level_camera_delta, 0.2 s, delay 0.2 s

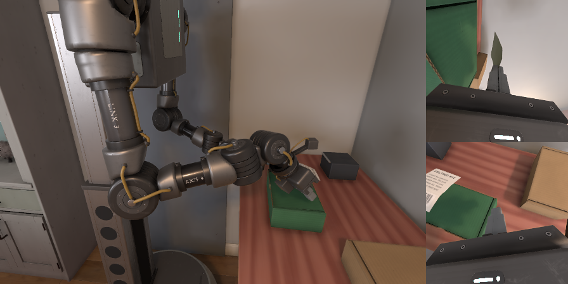R 264 365 505, 65 75 14, 37 -15 -92, 0. L 250 365 679, 89 7 -46, 7 -100 -1, 0. Base. Camera 513, 0 38 92, 100 0 0

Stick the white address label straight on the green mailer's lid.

R523505543524500502501 L482525480501500508500 B500500500
